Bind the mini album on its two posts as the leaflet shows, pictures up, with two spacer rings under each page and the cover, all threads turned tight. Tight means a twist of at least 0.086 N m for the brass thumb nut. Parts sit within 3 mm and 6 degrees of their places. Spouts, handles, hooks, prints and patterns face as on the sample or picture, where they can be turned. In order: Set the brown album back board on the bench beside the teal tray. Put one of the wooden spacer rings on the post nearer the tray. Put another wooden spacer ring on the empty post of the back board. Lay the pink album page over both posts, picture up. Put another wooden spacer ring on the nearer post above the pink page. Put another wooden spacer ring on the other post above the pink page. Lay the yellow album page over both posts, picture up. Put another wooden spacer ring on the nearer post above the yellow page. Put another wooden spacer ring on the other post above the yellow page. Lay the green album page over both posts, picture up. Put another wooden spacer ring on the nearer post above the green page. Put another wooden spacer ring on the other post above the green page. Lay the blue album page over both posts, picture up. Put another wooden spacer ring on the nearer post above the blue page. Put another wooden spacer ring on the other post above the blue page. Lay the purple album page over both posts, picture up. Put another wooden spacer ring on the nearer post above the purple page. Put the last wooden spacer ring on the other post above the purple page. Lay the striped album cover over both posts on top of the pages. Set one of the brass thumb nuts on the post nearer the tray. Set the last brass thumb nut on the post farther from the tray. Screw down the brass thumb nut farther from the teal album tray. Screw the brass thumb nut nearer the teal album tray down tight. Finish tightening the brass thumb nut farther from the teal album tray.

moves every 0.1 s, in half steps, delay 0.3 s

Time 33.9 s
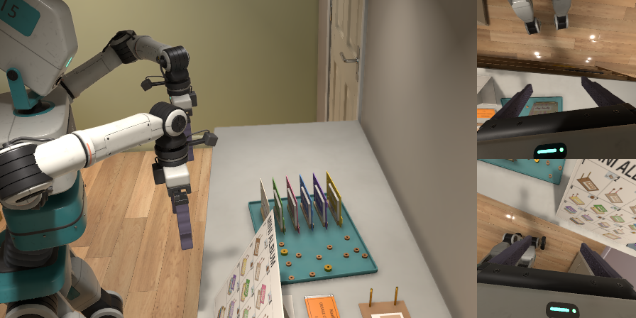C529 R458678486500600500524500403128e404607435 L451679583500600500476500597128e408619643

hold
R500494500 L500494500
R500482500e500482500 L500482500e500482500
R500468500e500466500 L500468500e500466500
R500466500e502462500 L500466500e500462500
R500476500e502474500 L500476500e500474500
Re502490500
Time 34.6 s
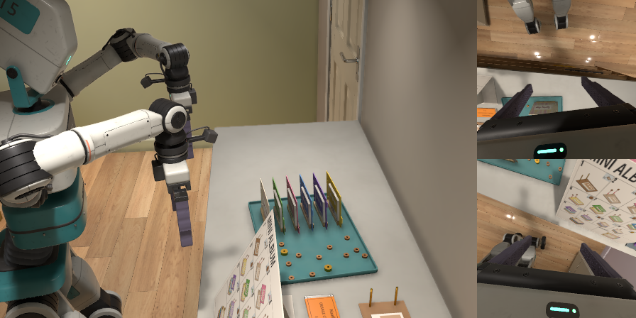C529 R458675486500600500524500403128e404606435 L452675583500600500476500597128e408617643

hold
hold
hold
hold
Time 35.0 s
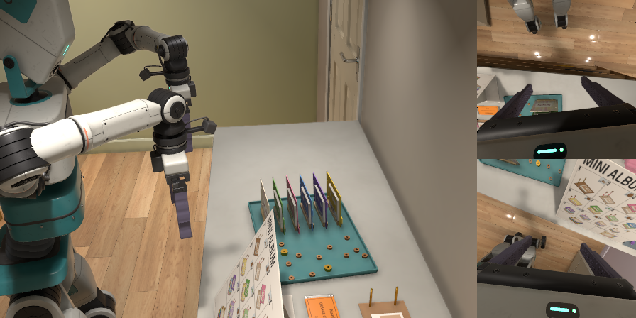C529 R458671486500600500524500403128e404600435 L451671583500600500476500597128e408611643

B500500503
B500500510
B500500518
B500500527
R500500502 L500500502 B500500536
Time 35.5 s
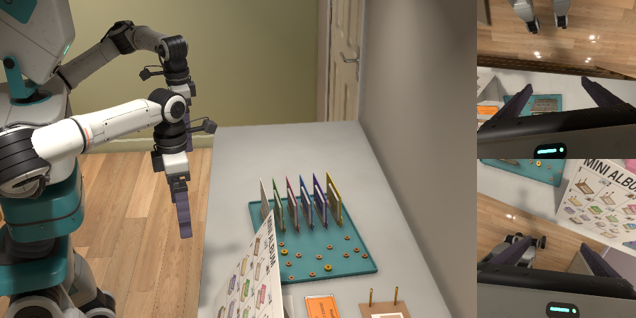C529 R459671487500600500524500403128e404600435 L451671583500600500476500597128e407611643

B500500544
L498500502 B500500551
B500500557
B500500563
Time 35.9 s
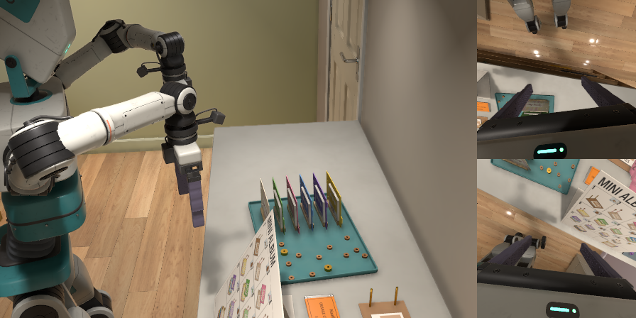C529 R464671498500600500533500406128e413600440 L448671593500600500467500594128e400611648

R500500502 B500500568
B500500573
L500500502 B500500576
B500500579
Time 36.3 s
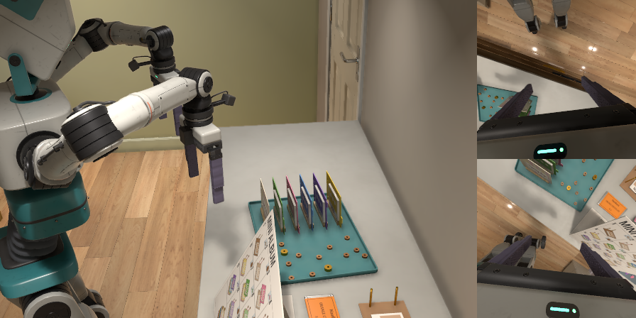C529 R471671520500600500550500413128e431600453 L437671611500600500450500587128e381611656

B500500580
B500500581
B500500580
B500500579
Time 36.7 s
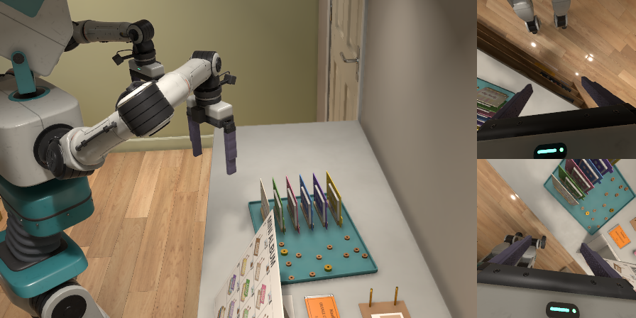C529 R474671550500600500569500427128e450600475 L420671630500600500431500572128e355612661

B500500576
B500500573
B500500569
B500500563
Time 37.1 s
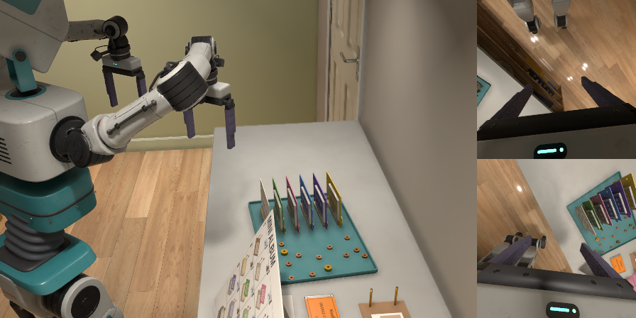C529 R470671581500600500584500446128e465600503 L398671646500600500416500553128e327612659

B500500557
L501500499 B500500551
B500500544
R502500499 B500500536
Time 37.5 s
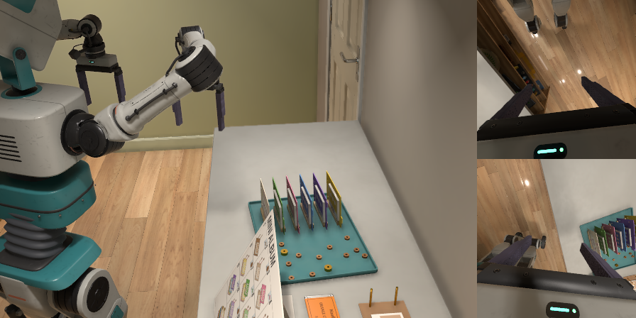C529 R460671605500600500594500465128e472600529 L377671654500600500406500535128e304612653

B500500528
B500500519
L502500499 B500500510
R502500499 B501500501
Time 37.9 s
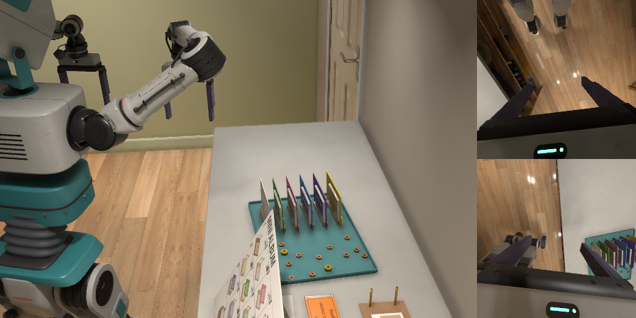C529 R452671619500600500597500477128e474600546 L363671657500600500403500523128e290612646

B505500492
R502500499 B510500481
B516500470
L504500502 B521499461
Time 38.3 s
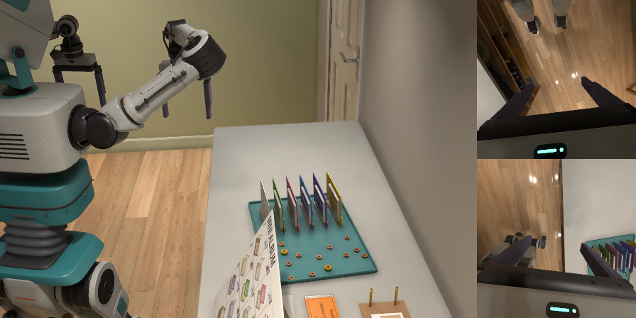C529 R451671622500600500598500479128e474600551 L361671657500600500402500521128e287612644

R502500499 B525499452
B530498444
B534498437
B536498431
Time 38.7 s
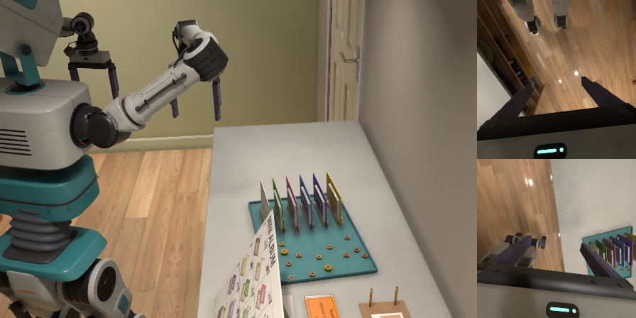C529 R459671618500600500595500470128e475600546 L374671663500600500405500530128e297611655

R501502499 B538498426
L501500499 B540497424
B541497422
B542497422
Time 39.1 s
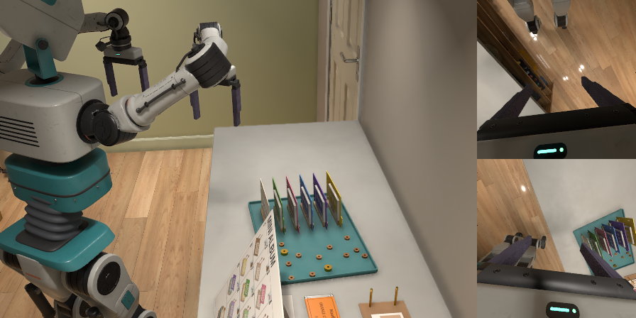C529 R476671609500600500587500451128e477600535 L401671670500600500413500549128e322611676

B541497423
B539497426
B537497430
B534498435
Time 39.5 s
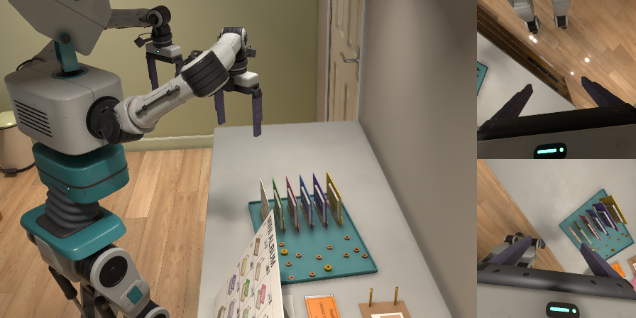C529 R492671593500600500573500432128e476601522 L434671671500600500427500568128e359611695

B530498442
B526499450
R500500500 B522499459
R500500502 B517499468
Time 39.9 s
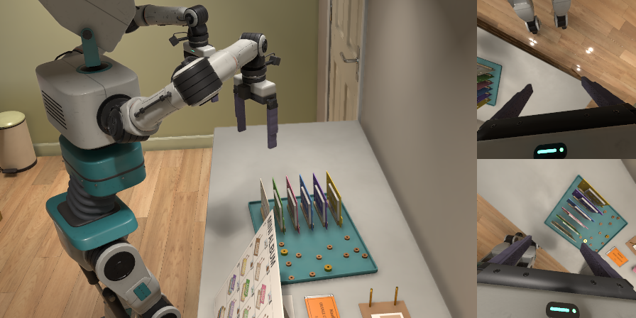C529 R504671577500600500557500418128e472601510 L463671665500600500443500582128e396611705

L498500502 B511500478
B506500488
R498498502 L496498501
hold
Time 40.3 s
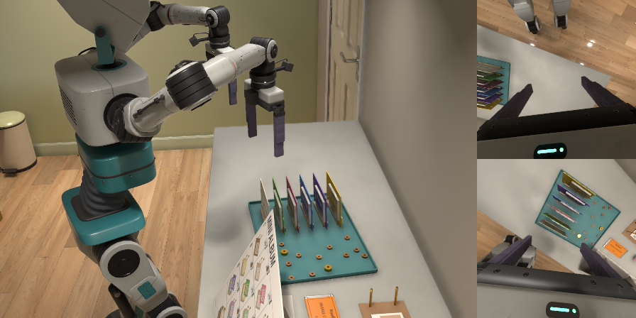C529 R509671567500600500547500412128e469600504 L478671659500600500453500588128e419611706

hold
hold
hold
E498500
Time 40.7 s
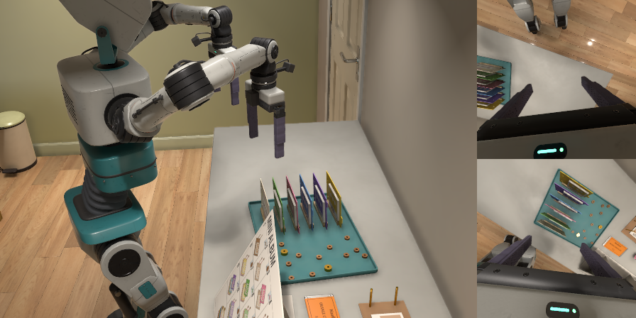C529 R509671566500600500546500411128e468600503 L479671658500600500454500589128e422611707

E483497
E454493
E420487
E392483
E375481
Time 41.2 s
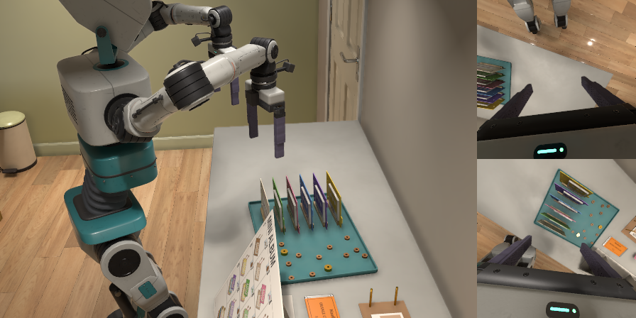C529 R509671566500600500546500411128e468600503 L479671658500600500454500589128e422611707

E375481
E390483
E420487
hold
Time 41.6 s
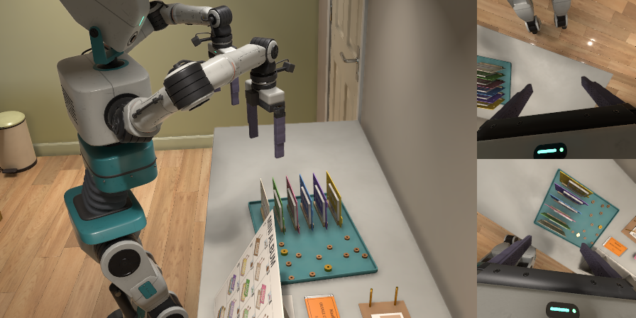C529 R509671566500600500546500411128e468600503 L479671658500600500454500589128e422611707

hold
hold
hold
hold
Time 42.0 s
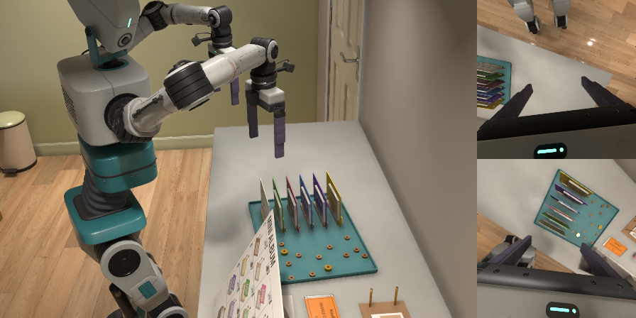C529 R509671566500600500546500411128e468600503 L479671658500600500454500589128e422611707

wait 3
R506498495501502499500
R519496485502508496500
R533494471500516492500
R545492457501522489500e484508479
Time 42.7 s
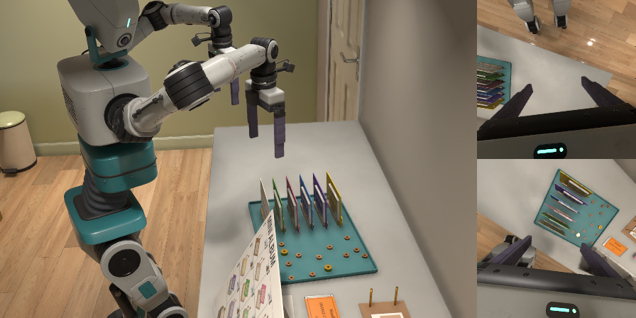C529 R509671566500600500546500411128e468600503 L479671658500600500454500589128e422611707

R557490444502528485500e480512475
R566490430502534482500e478520469
R571492415504540480500e475526466
R574496399504544480500e474532465
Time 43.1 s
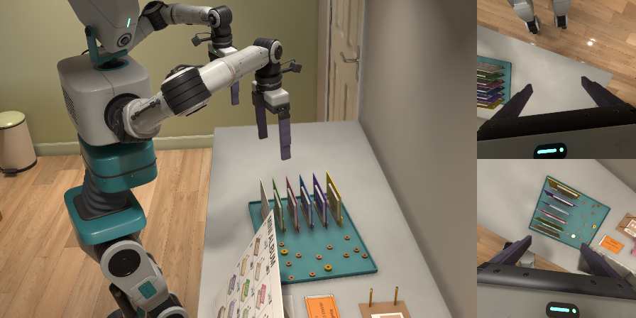C529 R516670560506600501536499407128e466602500 L479671658500600500454500589128e422611707

R571502388502546482500e476538465
R566512379502548482500
R562520375501550483500
R555530376499550484500e490552474
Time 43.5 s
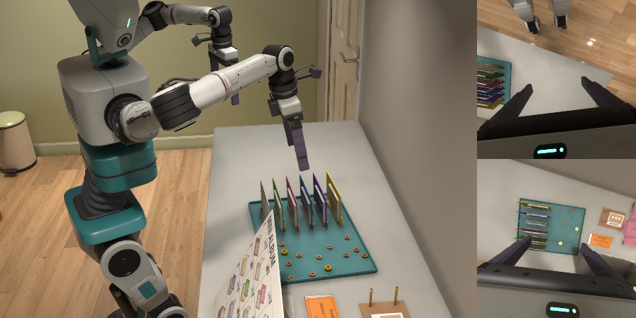C529 R531668542520598501507499400128e461608492 L479671658500600500454500589128e422612707

R548540379498548486500e496560477
R543550386498546489500e501560483
R538556396496542490500e508558491
R535558410493538490500e512556495
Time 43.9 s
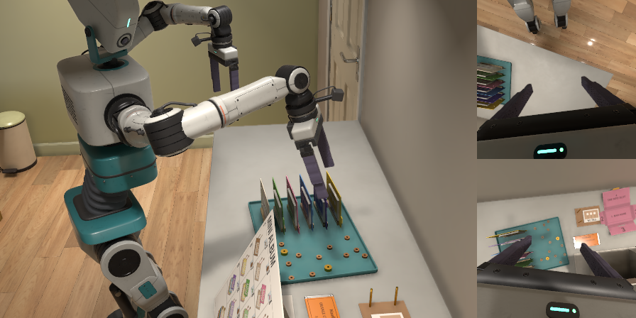C529 R544672515530595493471503404128e458619485 L479671658500600500454500589128e422611707

R534554424491534492500e517554501
R533548438489530494500e525546507
R530544449489526494500e528538510
R531536459488522492500
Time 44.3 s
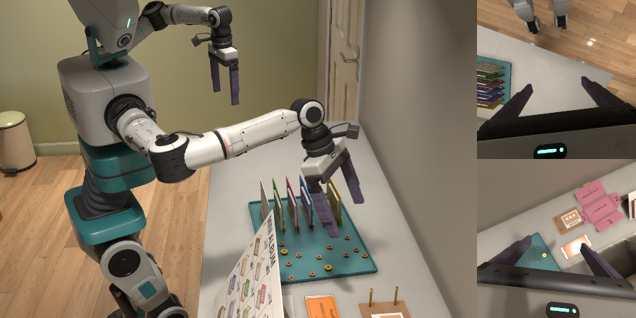C529 R553684492534592482442505418128e459632483 L479671658500600500454500589128e422612707

R530526468488518492500
R528518475488514492500e526522514
R527510482489512494500e522510515 Le500496500
R521506487489510494500e519506510
